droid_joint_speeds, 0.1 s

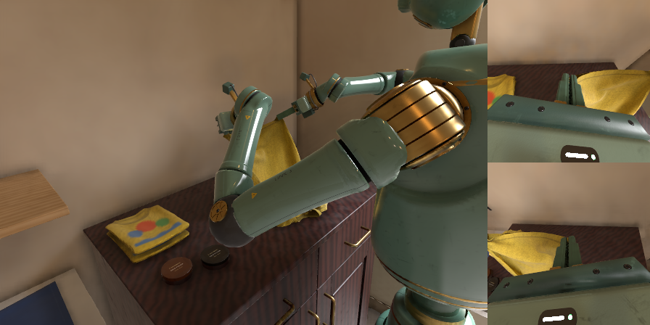R joints 92 47 -87 120 52 -70 -90, 566 -120 286, 84 29 -46, 33 -95 -1, 3. L joints 51 32 -37 120 55 -91 -119, 569 135 287, 84 -30 -46, -33 -94 0, 3. Torso joints 404. Base. Camera -73 672 487, 69 -64 -35, -70 -72 -6

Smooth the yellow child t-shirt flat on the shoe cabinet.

[0.19, 0.26, 0.15, 0.29, 0.13, 0.16, -0.20, 0.95, 0.16, 0.19, 0.18, 0.30, 0.38, 0.03, 0.02, 0.95, 0.000, 0.000, 0.000, 0.00]
